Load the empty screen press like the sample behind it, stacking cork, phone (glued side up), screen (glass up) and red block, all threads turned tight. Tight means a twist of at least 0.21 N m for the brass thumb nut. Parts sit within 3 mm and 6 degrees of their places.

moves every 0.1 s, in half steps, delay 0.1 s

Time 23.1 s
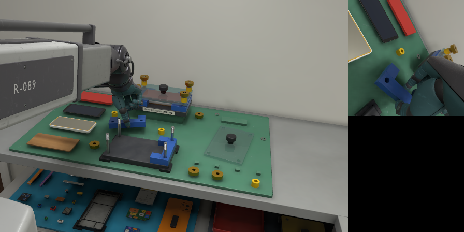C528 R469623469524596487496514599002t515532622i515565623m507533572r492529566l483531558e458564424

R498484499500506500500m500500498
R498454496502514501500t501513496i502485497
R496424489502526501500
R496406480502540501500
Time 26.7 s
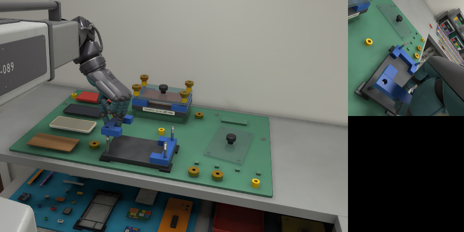C528 R463611445489598486596507473002t516531622i516563622m507533570r492529564l483531557e440554431

R499512502
R499512502
R500510500
R502506501
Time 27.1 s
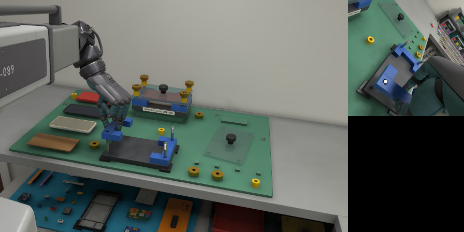C528 R463614445489598486596507473002t515531622i516563622m507533570r492529564l483531557e440556431

hold
R502502501
hold
hold
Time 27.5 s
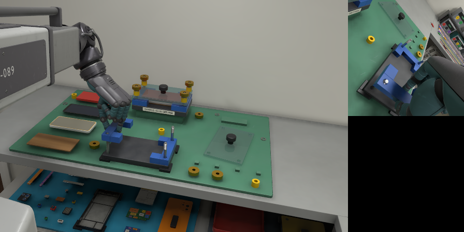C528 R463614445489598486596508473002t515531622i516563622m507533570r492529564l483531557e440557431

R500502500
R500506500
R502510501
R502512501
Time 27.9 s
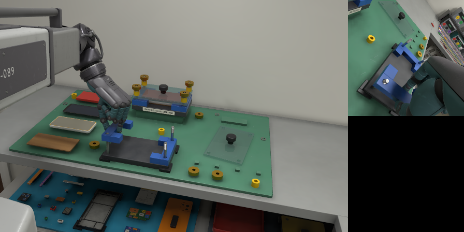C528 R463615445489598486596507473002t515531622i516563622m507533570r492529564l483531557e440558431

R500498500
hold
hold
hold
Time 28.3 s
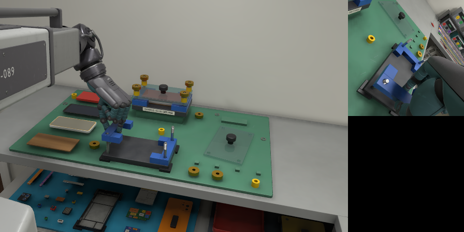C528 R463615445489598486596507473002t516531622i516563622m507533570r492529564l483531557e440558431

hold
hold
hold
R500498500507502498500
R500498497511500496500
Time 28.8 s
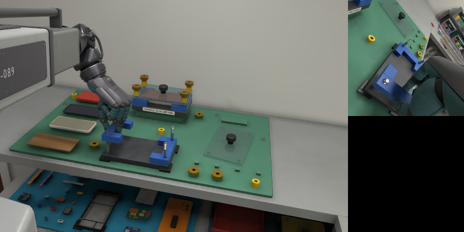C528 R463615445489598486596507473002t516531622i516563622m507533570r492529564l483531557e440558431

R500498497508500497500
R500500500
R502506501
R502510501
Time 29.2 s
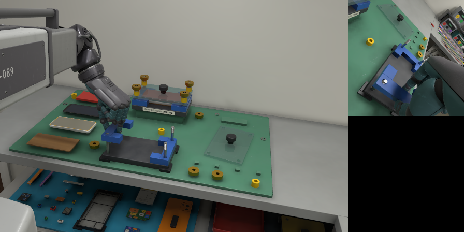C528 R463615444491599492596507473002t516531622i516563622m507533570r492529564l483531557e439558428

R500512500
R500498500
hold
hold
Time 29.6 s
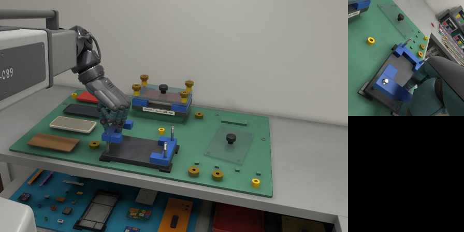C528 R463615444491599492596507473002t516531622i516563622m507533570r492529564l483531557e439558428

hold
hold
hold
R500500500504500498500
R498498499510498495500
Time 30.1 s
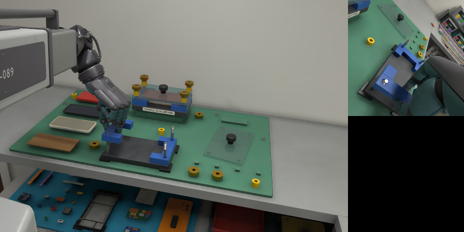C528 R463615444491599492596507473002t516531622i516563622m507533570r492529564l483531557e439558428

R500498497511496494500
hold
R500502500
R502506501
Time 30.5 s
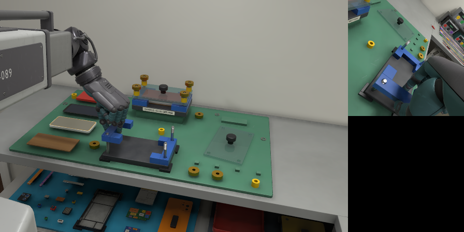C528 R463615444494600498597505475002t516531622i516563622m507533570r492529564l483531557e437558424

R502510501
R502512501
R500512500
R500510500
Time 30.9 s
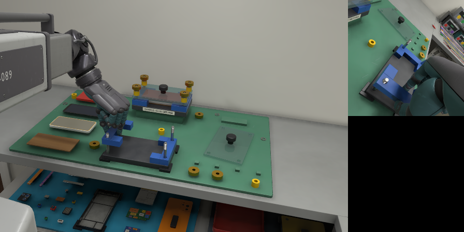C528 R463617444494600498597505475002t516531622i516563622m507533570r492529564l483531557e437560425

R502510501
R502512501
R502512501
R502510501497500500500
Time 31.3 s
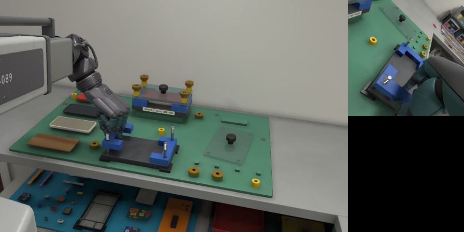C528 R463620444494600498597505475002t516531622i516563622m507533570r492529564l483531557e437562425

R502510501
R500512503496500502500
R500512503496500502500
R502512501
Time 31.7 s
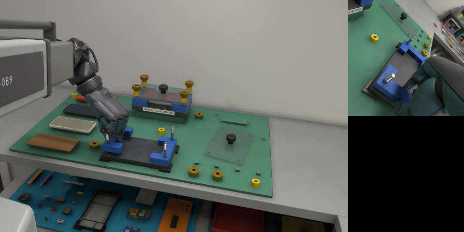C528 R463622444494600496597505475002t516531622i516563622m507533570r492529564l483531557e438564426

R500510500497500500500
R500510500496500502500
R500510503496500502500
hold
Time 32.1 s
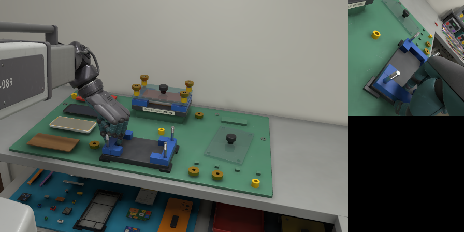C528 R463625444493600493597505475002t516531622i516563622m507533570r492529564l483531557e438566427

hold
R502500501
Rt501515495
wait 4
R500502500t501509498i501493499r500500499l501500500
Rt500501500i500499500r500500499l501500500
Rt500499500i500501500r499500500l500500501
Rr499500500l500500501
Rt500499499i500501500r500500499
R499500502500498500500i500501500r500500499
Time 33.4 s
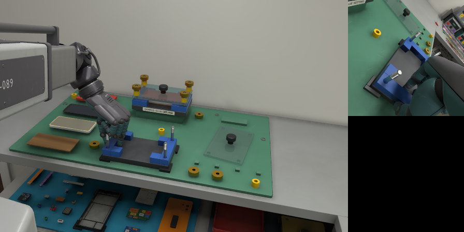C528 R463625444492599492597505475004t516529623i516564623m507533570r492529565l483531557e438567428

R489484504501486498500t500496500i499504501l501500500
R476468503501470498500t500493500i499509500m500500506r500500504l500500506
R461464503503450497500t499491500i499512500m500501505r499502509l500500505
R448468502504434498500t499490500i500512499m500502511l500501509
